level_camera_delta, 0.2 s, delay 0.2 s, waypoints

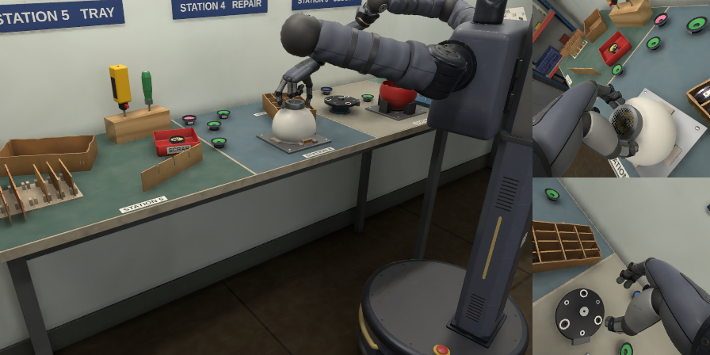R 276 330 1625, 0 100 0, -84 0 55, 57, tips 15 10 125, 24 83 126, 6 83 125, -10 40 66, -21 39 60. L 89 399 1315, 1 100 1, 97 -1 25, 65, tips 15 -7 124, 24 -87 125, 6 -87 125, -10 -40 66, -21 -39 60. Base. Camera 522, 0 45 90, 100 -1 0

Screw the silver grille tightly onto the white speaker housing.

R499501500500500500501t500500500i500500500m500500500r500500500l500500500 L500499500498414500489t500495500i500506500m500504500l500499499 B500500500
